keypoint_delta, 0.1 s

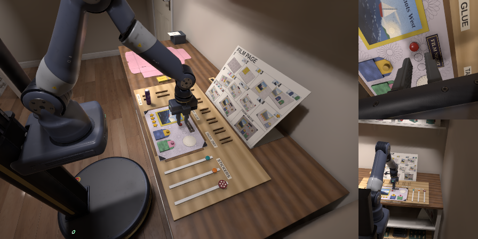R 21 534 511, 0 100 0, 94 0 35, 24. Base. Camera 594, 1 72 70, 100 -1 0

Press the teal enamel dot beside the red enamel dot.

R526490458500500499500500499 B500500500
